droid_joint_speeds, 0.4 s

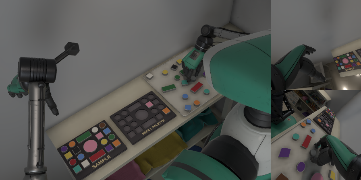R joints 34 58 -40 64 105 -75 -98, 441 -399 27, 0 0 -100, 10 99 0, 20, tips 15 22 124, 15 72 125, 6 44 74, -9 40 66, -21 39 59. L joints 94 61 -56 107 74 -96 40, 499 261 469, 0 0 -100, -100 0 0, 96, tips 15 12 123, 21 -106 124, 4 -106 125, -13 -107 122, -28 -104 102. Torso joints 302. Base. Camera -58 442 1096, 47 -44 -77, -74 -67 -7

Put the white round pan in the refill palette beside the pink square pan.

[0.01, -0.03, -0.01, -0.05, -0.01, 0.00, -0.03, 0.86, 0.000, 0.008, 0.000, 0.000, -0.007, 0.000, 0.000, 0.000, 0.002, -0.002, 0.001, 0.002, -0.001, 0.000, 0.004, 0.00, 0.00, 0.00, 0.00, 0.00, 0.00, 0.00, 0.00, 0.000, 0.000, 0.000, 0.000, 0.000, 0.000, 0.000, 0.000, 0.000, 0.000, 0.000, 0.000, 0.000, 0.000, 0.000, 0.000, 0.000, 0.000, 0.000]
